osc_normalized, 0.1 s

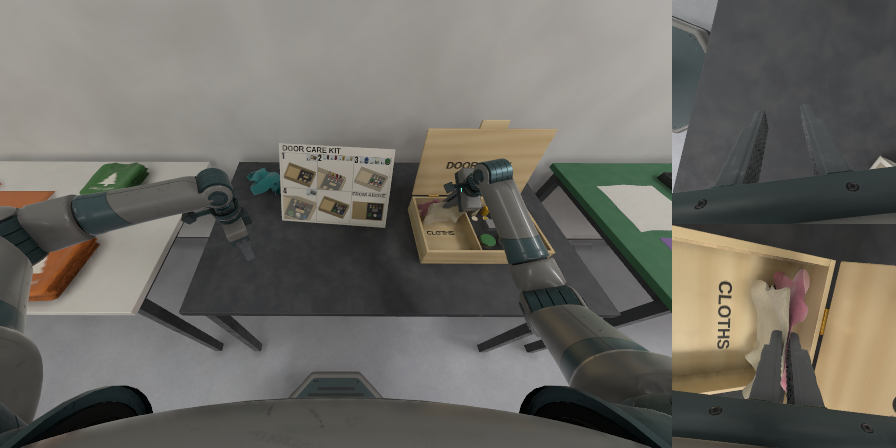R 723 -404 128, 43 -1 -90, 90 0 43, 6. L 521 273 137, -1 0 -100, 87 50 -1, 39. Base. Head 0 52. Camera 132 0 770, 61 0 -79, 0 -100 0

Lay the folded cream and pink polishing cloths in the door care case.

[-0.042, -0.005, -0.019, -0.002, -0.027, -0.002, 0.91, 0.000, 0.000, 0.000, 0.000, 0.000, 0.000, 0.39, 0.000, 0.000, 0.000, 0.000, 0.000]
